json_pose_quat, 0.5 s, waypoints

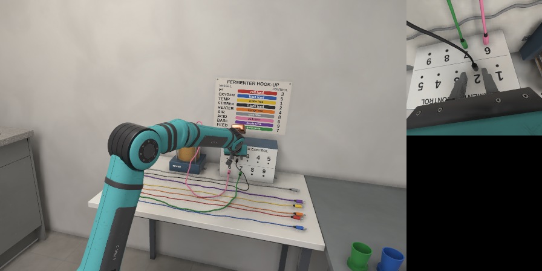R 934 -239 141, 74 1 -68, -8 99 -7, 34. Camera -336 -468 652, 91 30 -30, 33 -94 4
{"arm": {"position": [0.934, -0.239, 0.141], "rotation": [0.403, -0.049, 0.914, -0.015], "gripper": 0.034}}

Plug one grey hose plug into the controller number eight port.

{"arm": {"position": [0.916, -0.328, 0.160], "rotation": [0.394, 0.120, 0.907, -0.089]}}
